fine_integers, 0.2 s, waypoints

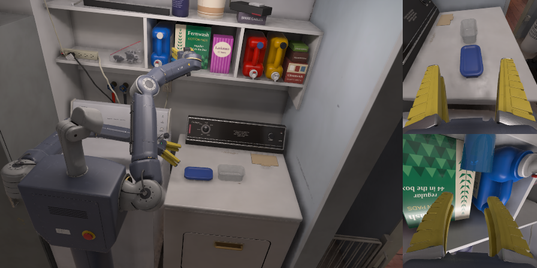R 911 -207 1539, 92 39 -9, -39 92 -1, 69. L 567 -273 1050, 10 -88 -47, -99 -11 0, 110. Camera -648 -434 2028, 83 3 -55, 10 -99 8
91102,-20743,153931,-3398,16318,3026,6860,56722,-27342,104977,16607,-14827,9940,10978

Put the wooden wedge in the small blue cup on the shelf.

88645,-22376,155098,-3967,16283,3642,10222,56718,-27354,104977,16616,-14829,9943,10972
